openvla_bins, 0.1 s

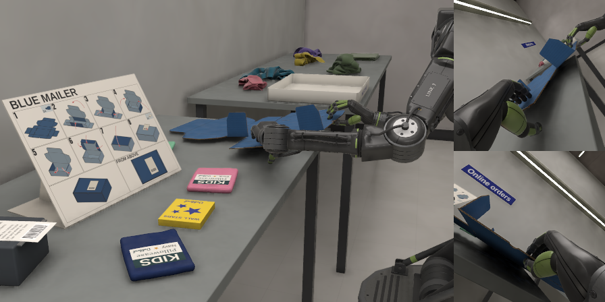R 355 -105 1682, -86 35 38, -42 -90 -12, 0, tips 16 44 122, 20 56 122, 3 56 119, -12 73 122, -27 75 109. L 122 -5 1435, -5 57 82, 6 82 -57, 58, tips 16 -10 125, 21 -83 126, 4 -83 125, -12 -83 122, -28 -85 109. Base. Camera 466, -1 -95 -30

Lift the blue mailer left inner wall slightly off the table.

129 132 129 128 128 129 1 128 128 128 128 128 128 128 128 128 128 128 128 128 128 128 131 125 134 128 128 128 153 128 128 128 128 128 128 128 128 128 128 128 128 128 128 128 128 128 128
